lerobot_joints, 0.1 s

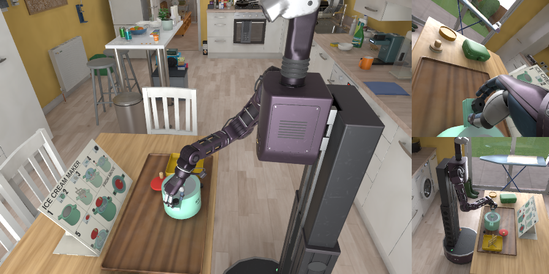R joints 19 30 -51 101 35 -54 -5, 411 -27 153, 1 -2 -100, 60 80 -1, 36, tips 13 15 104, 20 63 106, 5 63 106, -8 34 55, -18 33 48. Torso joints 852. Base. Camera 164 676 956, 14 -82 -56, -99 -16 -2
{"j1.pos": 19.2, "j2.pos": 29.6, "j3.pos": -51.0, "j4.pos": 100.9, "j5.pos": 35.2, "j6.pos": -53.6, "j7.pos": -5.0, "grip.pos": 44, "thumb_x.pos": 12.6, "thumb_y.pos": 15.2, "thumb_z.pos": 104.5, "index_x.pos": 19.7, "index_y.pos": 63.4, "index_z.pos": 105.6, "middle_x.pos": 4.8, "middle_y.pos": 63.4, "middle_z.pos": 105.5, "ring_x.pos": -8.2, "ring_y.pos": 33.8, "ring_z.pos": 54.6, "little_x.pos": -18.3, "little_y.pos": 33.5, "little_z.pos": 48.2, "t1.pos": 852.4, "forward.pos": 0.0, "left.pos": 0.0, "turn_left.pos": 0.0}

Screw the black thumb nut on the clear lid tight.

{"j1.pos": 33.0, "j2.pos": 31.6, "j3.pos": -61.8, "j4.pos": 89.4, "j5.pos": 69.0, "j6.pos": -53.7, "j7.pos": -44.7, "grip.pos": 44, "thumb_x.pos": 12.5, "thumb_y.pos": 15.3, "thumb_z.pos": 104.5, "index_x.pos": 19.7, "index_y.pos": 63.3, "index_z.pos": 105.6, "middle_x.pos": 4.8, "middle_y.pos": 63.2, "middle_z.pos": 105.5, "ring_x.pos": -8.2, "ring_y.pos": 33.3, "ring_z.pos": 55.7, "little_x.pos": -18.2, "little_y.pos": 33.8, "little_z.pos": 48.9, "t1.pos": 852.4, "forward.pos": 0.0, "left.pos": 0.0, "turn_left.pos": 0.0}
